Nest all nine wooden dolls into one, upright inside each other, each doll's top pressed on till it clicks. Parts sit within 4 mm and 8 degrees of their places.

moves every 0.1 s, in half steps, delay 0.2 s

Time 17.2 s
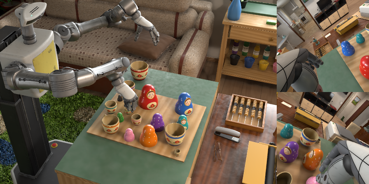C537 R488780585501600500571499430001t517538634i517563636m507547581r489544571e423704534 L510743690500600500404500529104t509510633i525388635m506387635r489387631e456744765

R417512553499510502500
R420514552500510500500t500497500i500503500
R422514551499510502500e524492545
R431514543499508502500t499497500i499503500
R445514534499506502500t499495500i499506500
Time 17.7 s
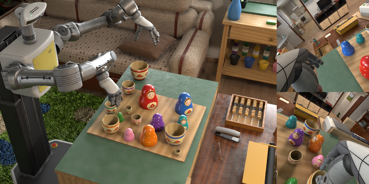C537 R468783599501600500565499424006t516534634i517567636m507547581r489544571e428702541 L510743690500600500404500529104t509510633i525388635m506387635r489387631e456744765

R465510519t499493500i500507500
R485506507t499495500i500505500
hold
hold
R496502501502498501500
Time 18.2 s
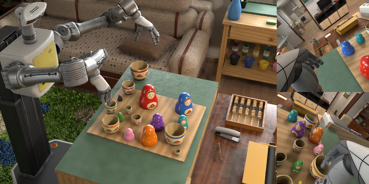C537 R456785606500600500562499422018t515527634i517574636m507547581r489544571e432702549 L510743690500600500404500529104t509510633i525388635m506387635r489387631e456744765

R497502503503486499500
R496506505505472498500
R496512505507464498500
R494518504507462498500
R496520505507462498500
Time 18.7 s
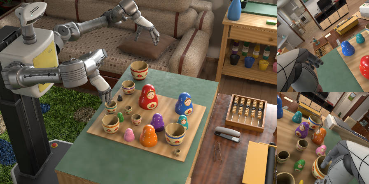C537 R456785607501600501569501428018t515526634i516575636m507547581r489544571e431702547 L510743690500600500404500529104t509510633i525388635m506387635r489387631e456744765

R496522505507464498500i500501500
R497522503507464498500
R497522503507464498500
R497522503507462498500
R497522501507462498500
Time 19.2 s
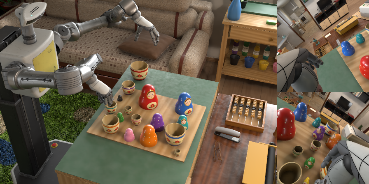C537 R456790609500600507589503455019t515526634i517575636m507547581r489544571e427705538 L510743690500600500404500529104t509510633i525388635m506387635r489387631e456744765

R497522501507464498500
R496522499507464498500
R498522499507464498500
R498522499507464498500e470510464
R498522499507464498500e473508469
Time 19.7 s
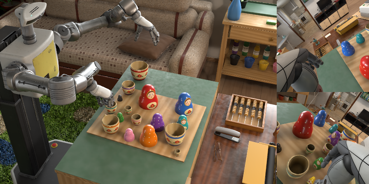C537 R456796610498599512599504487019t515526634i517575636m507547581r489544571e421710528 L510743690500600500404500529104t509510633i525388635m506387635r489387631e456744765

R498524499507462498500e473508469
R498524499507462498500e476508472
R498524499509464499500e478504477
R498524499509464499500
R498522499507466498500
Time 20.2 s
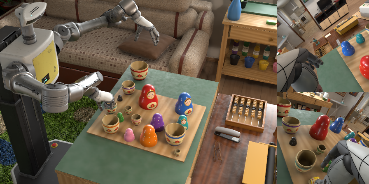C537 R456801610494599516598502521019t515526634i517575636m507547581r489544571e415714521 L510743690500600500404500529104t509510633i525388635m506387635r489387631e456744765

R499514497504478499500
hold
hold
hold
hold
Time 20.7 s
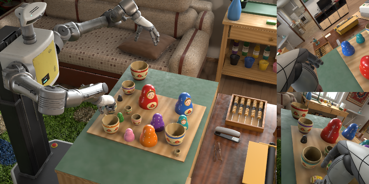C537 R456805610491598519590500543019t515526634i517575636m507547581r489544571e413714518 L510743690500600500404500529104t509510633i525388635m506387635r489387631e456744765

hold
R496502501
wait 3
R498518499
R499534497
R499542497
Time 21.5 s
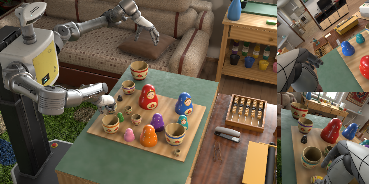C537 R456805610491598519590500543019t515526634i517575636m507547581r489544571e413714518 L510743690500600500404500529104t509510633i525388635m506387635r489387631e456744765

R498540499501500498500
R496534499
R496528501
R496516501
hold
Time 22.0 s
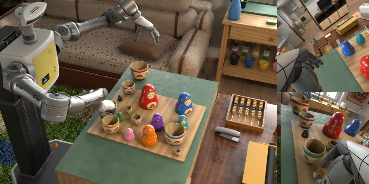C537 R456815610491598519590500543019t515526634i517575636m507547581r489544571e415722518 L510743690500600500404500529104t509510633i525388635m506387635r489387631e456744765

hold
Rt501504500i500496500
Rt501505500i500495500
Rt501505500i500495500
Rt501505500i500494500
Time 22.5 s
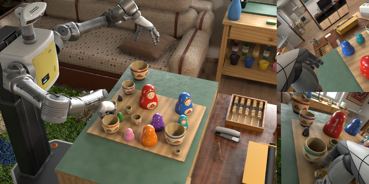C537 R456816610491598519590500543017t515528634i517574636m507547581r489544571e415724518 L510743690500600500404500529104t509510633i525388635m506387635r489387631e456744765

Rt501504500i500494500
Rt501504500i500494500
Rt500502500
Rt501504499i501495499m500500499
Rt501509498i502491497m500500496r500500497
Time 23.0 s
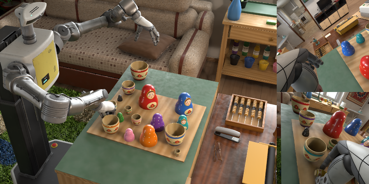C537 R456816610491598519590500543008t516533635i517566636m507547581r489544571e415724518 L510743690500600500404500529104t509510633i525388635m506387635r489387631e456744765

Rt501510497i502491496
Rt500507498i500494498m500500496r500500497
Rt500504499i500497499m500500497r500500497
Rm500500497r500500497
Rt500503499r500501498
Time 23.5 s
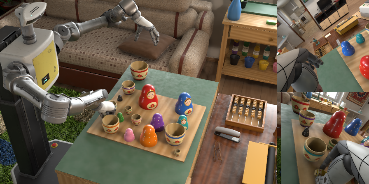C537 R456816610491598519590500543007t516534634i517566635m507547576r489544568e415724518 L510743690500600500404500529104t509510633i525388635m506387635r489387631e456744765

hold
hold
R499476497
R499448496
R503422486
R508412471
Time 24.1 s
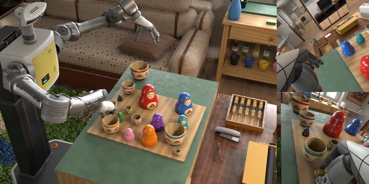C537 R456814610491598519590500543007t516533634i517566635m507547574r489545565e415723518 L510743690500600500404500529104t509510633i525388635m506387635r489387631e456744765

R521414448
R532430429t500506499i500495499m500500499
R539456416t501507498i501494498m500500498r500500499
R539480414500502500500t501508498i501493498m500500497r500501498
R531498424500512500500t500508498i501492498r500501497
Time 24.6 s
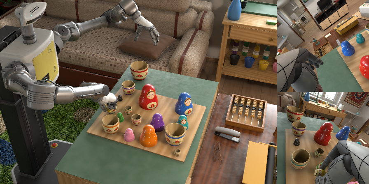C537 R460793600492598519590500543007t516533634i517566635m507548574r489545565e403704514 L510743690500600500404500529104t509510633i525388635m506387635r489387631e456744765

R524506439502526501500t500509498m500501497
R520510450500534500500t500508498r500501498e489476502
R519510454498536499500t500507498i501493498e498470512
R518512456498538499500t500507498i501492497e500474511
R519514454500540500500t500508498i501491497m500500499e502486507
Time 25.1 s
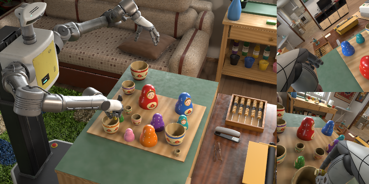C537 R469792582494598521596500528007t516534634i517565636m507549569r489546562e394705508 L510743690500600500404500529104t509510633i525388635m506387635r489387631e456744765

R517514453500538500500t500509497r500500499e502492505
R517516453498538499500t500509498
R519516454498538499500t500509498
R521516454498540499500
R519516454498540499500
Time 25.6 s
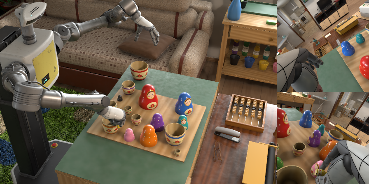C537 R475795570501598522600500495007t516534634i517565635m507549568r489546560e393702509 L510743690500600500404500529104t509510633i525388635m506387635r489387631e456744765

R518518456498538499500
R518520456498538499500
R517520457498538499500t500509498
R517522457498538499500t500509498
R517522457498538499500t500509498
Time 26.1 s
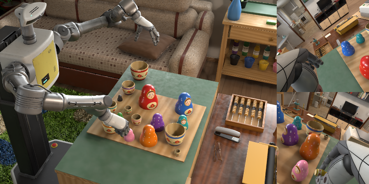C537 R480799558508598520592500461007t516534634i517565635m507549568r489546560e395706509 L510743690500600500404500529104t509510633i525388635m506387635r489387631e456744765

R517526457500538500500t500509497e527510514
R517528459500538500500t500509497
R516530461498538499500t500509497
R514534467498538499500t500509498
R509538474498536499500t500509498
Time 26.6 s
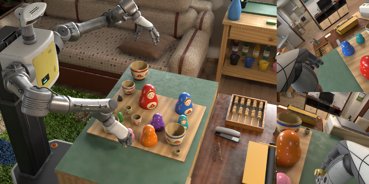C537 R486805546514598516574501433007t516534634i517565635m507549568r489546560e401709511 L510743690500600500404500529104t509510633i525388635m506387635r489387631e456744765

R506538483498532499500t500509498
R501524492498520499500t500508498i501493498
R499510497t500505499i501496499m500500501r500500501
R498502499500500500500t500504499i501497499m500499502r500499502
Rt500504499m500499503r500499503
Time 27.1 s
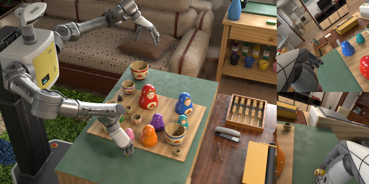C537 R489813540518598511552500414007t516534634i517565635m507549568r489546560e408715514 L510743690500600500404500529104t509510633i525388635m506387635r489387631e456744765

Rt500504499m499499503r500499503
R498502499t500504499i500496499m499500503
R498510499
R497518501
R497524501
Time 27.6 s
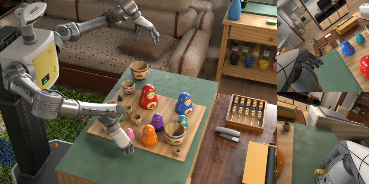C537 R489813540518598511552500414007t516534634i517566635m507547572r489545564e408716514 L510743690500600500404500529104t509510633i525388635m506387635r489387631e456744765

R498522499t500503499i500497499r500500501
R496516499t500501500i500499500
Rt500499500i500501500r500500499
Rr500500499
Rt500499500i500501500
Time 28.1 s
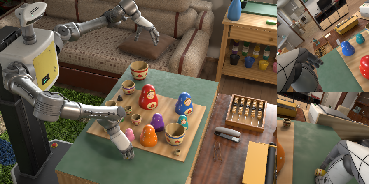C537 R489818540518598511552500414007t516533634i517567635m507548573r489545565e410718515 L510743690500600500404500529104t509510633i525388635m506387635r489387631e456744765

Rt500499500i500501500
Rt500497500i500503500
Rt499494500i500507500m500500502r500499502
Rt499493500i499508500m500499504r500499505
Rm500499504r500499505
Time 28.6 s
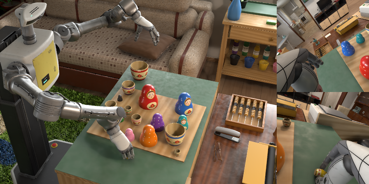C537 R489818540518598511552500414011t515531634i517568636m507548573r489545564e410719515 L510743690500600500404500529104t509510633i525388635m506387635r489387631e456744765

Rm500499504r500499504
Rm500500502r500500503
R498500499501500498500m500500502r500500502
R497500497508494490500
R495500496515488482500
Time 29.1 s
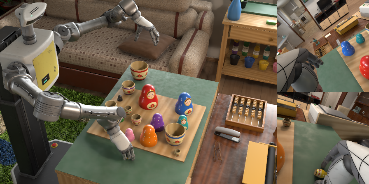C537 R489818540518598511552500414021t514525634i516577636m507546579r489543570e410719515 L510743690500600500404500529104t509510633i525388635m506387635r489387631e456744765

R492498493521486478500
R492498493521486476500
R494498494521486476500
R493500495521486476500
R493500495521486476500
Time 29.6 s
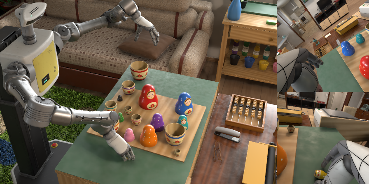C537 R488817540530592525560502420021t514524634i516577636m507546579r489544571e400721508 L510743690500600500404500529104t509510633i525388635m506387635r489387631e456744765

R493500495520486475500
R493500495520486475500
R495500496521484476500
R496500494521484476500e447546477
R496500494519486477500
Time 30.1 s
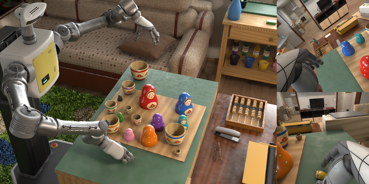C537 R488816540544578545570502428021t514524634i516577636m507546579r489544571e387728500 L510743690500600500404500529104t509510633i525388635m506387635r489387631e456744765

R495502496512492485500e464538487
hold
hold
hold
hold
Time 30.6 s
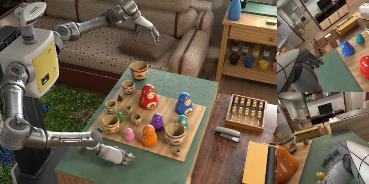C537 R488815539549565558577500436021t514524634i516577636m507546579r489544571e377737496 L510743690500600500404500529104t509510633i525388635m506387635r489387631e456744765

hold
hold
hold
hold
R497508501508504494500t500501500i500499500e488530498 Le504496495
R497516501512506490500t500502500i500498500e472562494
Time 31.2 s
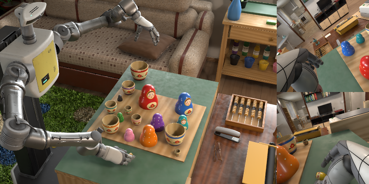C537 R488815539549565558577500436021t514524634i516577636m507546579r489544571e377738496 L510743690500600500404500529104t509510633i525388635m506387635r489387631e456744765

R494522498510504491500t500505499i500495499r500500499e474554495
R496520499t500501500i500499500r500500501e490530499
Rr500500501e501514503
R499506502
hold
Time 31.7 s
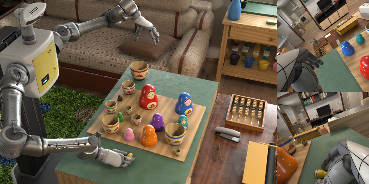C537 R488818539554559561575500434017t515528634i516575635m507546579r489544571e373748495 L510743690500600500404500529104t509510633i525388635m506387635r489387631e456744765

Rt500501500i500497500r500500499
Rt501504500i500494500
hold
Rt501504500i500494500
Rt500504500i500494500
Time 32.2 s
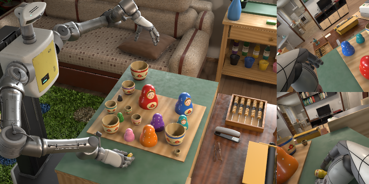C537 R488818539554559561575500434015t515528634i517572636m507546580r489544571e372749495 L510743690500600500404500529104t509510633i525388635m506387635r489387631e456744765

R497504501t500504500i500494500
Rt501504500i501493500
Rt501505500i501493500
Rt501504499i501495498
Rt501509497i501492496m500500497r500500497
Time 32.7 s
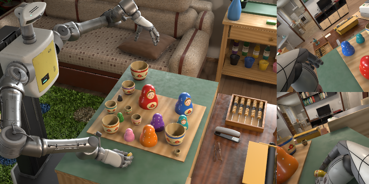C537 R488818539554559561575500434008t515532635i517564637m507547580r489544571e372749495 L510743690500600500404500529104t509510633i525388635m506387635r489387631e456744765

R499504502497500501500t501510497i501491496
R501498503488500510500t501511497i501490497m500500496r500500497e521464501
R501492503478500520500t501511498m500500497r500500497
R502488505472500524500t501511498m500500497r500500497
R500488506472500524500t501510498m500500497r500500497
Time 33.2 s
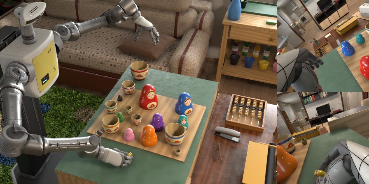C537 R488818539551564557575500434006t516532634i517563636m507547576r489544568e374747495 L510743690500600500404500529104t509510633i525388635m506387635r489387631e456744765

R500490506472498526500
R501492504472496526500t501510497m500500497r500501497
R502494505472496526500
R502496505472496524500t501510498m500500497r500501497
R502494505470496523500
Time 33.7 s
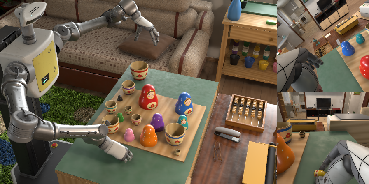C537 R488816539534585539575500434006t516533634i517563636m507547572r489544563e386731499 L510743690500600500404500529104t509510633i525388635m506387635r489387631e456744765

R502494507470494523500t501509498i502491497m500501497r500501499
R502494507470494523500t501510497i502490497r500502499
R502496505470494523500t501510497
R502496505470494523500t501509497i501491497
R502498505470494523500t501508498i501492497
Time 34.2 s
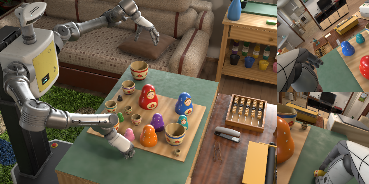C537 R488815540514598517578500438007t516533634i518563636m507548568r489546560e397722505 L510743690500600500404500529104t509510633i525388635m506387635r489387631e456744765

R502498505470496523500r500500501
R500500506471496521500m500500501r500499501
R502500507469496521500t501509498i501491498
R501502504469496521500i501492498
R502500505469496521500t501509498i501490497
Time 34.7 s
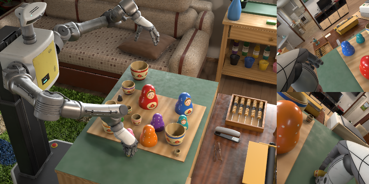C537 R488815540493599491581500441007t516532634i517563636m507548568r489546561e410718515 L510743690500600500404500529104t509510633i525388635m506387635r489387631e456744765

R502504505469496521500t501508498i501491497
R502504505469496521500t501509498i501490497
R501506504469498521500t501508498i501491497m500500499
R501504504469500521500i501492498
R501506504467500520500t501506499i501493498m500500501r500500501
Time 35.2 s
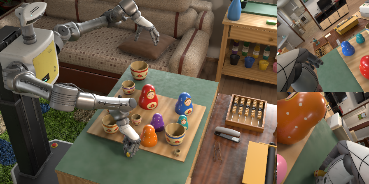C537 R488815540476590464583500444007t516533634i517563636m507548569r489546561e423717527 L510743690500600500404500529104t509510633i525388635m506387635r489387631e456744765

R501506504467498520500t501505499i501495498m500500503r500499502
R501508504470498519500t501506499i501493498m500499504r500499503
R499504502481500512500t501506499i501494499
Rt501505499m500500502
Ri501494498r500500501
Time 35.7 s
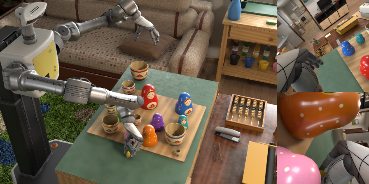C537 R489815540462572442583500445007t516532634i517564636m507547571r489545564e434721542 L510743690500600500404500529104t509510633i525388635m506387635r489387631e456744765

Rm500500501
R498502499
hold
R498504499
R496506499501500498500
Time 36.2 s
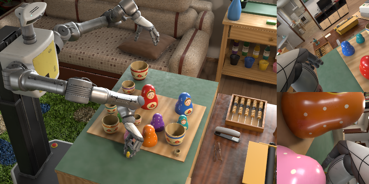C537 R489815540461571441583500445007t515532635i517564636m507547573r489545565e435722544 L510743690500600500404500529104t509510633i525388635m506387635r489387631e456744765

R496508499503500497500
R496508499503500497500
hold
R498504499501500498500
Rt500503499i500498499
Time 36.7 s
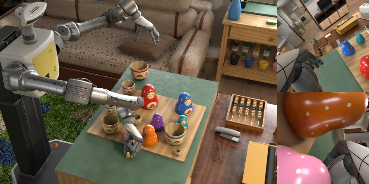C537 R488817540462572442583500445007t515532635i517563636m507547573r489545565e435722543 L510743690500600500404500529104t509510633i525388635m506387635r489387631e456744765

Rt500501500i500501500
Rt500499500
R497502497
Rt500499500i500501500
Rt500499500i500502500
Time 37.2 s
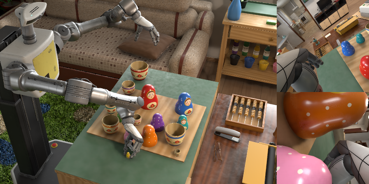C537 R488817540462572442583499445009t515531635i517565636m507547573r489545565e435722543 L510743690500600500404500529104t509510633i525388635m506387635r489387631e456744765

Rt499496500i499505500
Rt499493500i499510500m500500502r500499503
Ri499509500m500499504r500499505
Rt500498500m500499504r500499505
Rt500501500m500499503
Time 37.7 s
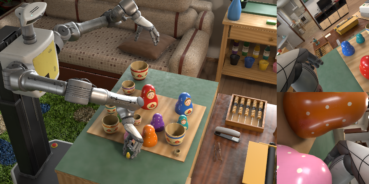C537 R488817540462572442583499445018t514525635i516572636m507547574r489544567e435722543 L510743690500600500404500529104t509510633i525388635m506387635r489387631e456744765

Rm500500502r500500502
Rm499501502
hold
R496494499506500496500
R497482497519500488500m500500501
R496472494528498482500
R492470493533498480500
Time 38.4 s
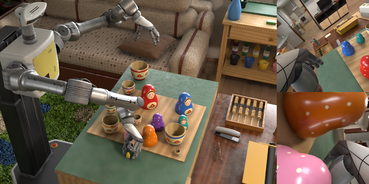C537 R488817540463573443583499445020t514525635i516576636m506547579r489544571e434722542 L510743690500600500404500529104t509510633i525388635m506387635r489387631e456744765

R492472493533498480500
R494474494533500480500
R494478494533498480500
R492480493535498481500
R491482490533498480500t500502500i500498500
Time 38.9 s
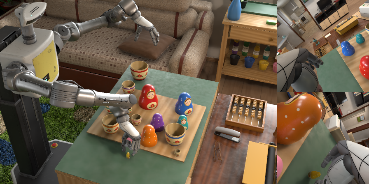C537 R488810540478591465584500446020t514525635i516576636m507547580r489544571e421714527 L510743690500600500404500529104t509510633i525388635m506387635r489387631e456744765

R493484491533500478500
R492488493530500481500t500503499i500497499
R492490493527498484500t501507498i501492498m500500499r500500499
R493494495519498490500t500502500i500498500m500500501r500499500
R496498499508500494500
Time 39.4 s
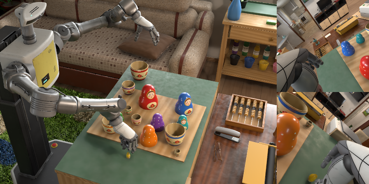C537 R488805539495600492585500447017t515527634i516574636m507547580r489544571e406713513 L510743690500600500404500529104t509510633i525388635m506387635r489387631e456744765

Rr500500501
Rm500501500
hold
R496508499
R496518499
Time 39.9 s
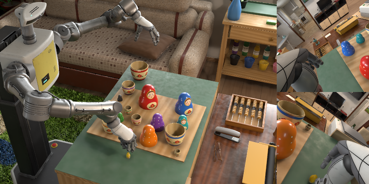C537 R487804539500600500585500447014t515529635i517573636m507547580r489543572e401713510 L510743690500600500404500529104t509510633i525388635m506387635r489387631e456744765

R496530499
R496536499
R497534501
R497530501
R497522501
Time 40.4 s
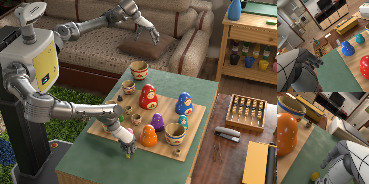C537 R487809539500600500585500447015t515529635i517573636m507547580r489543572e402716510 L510743690500600500404500529104t509510633i525388635m506387635r489387631e456744765

hold
hold
Rt501503500i500497500
Rt501506500i500494500
Ri500494500
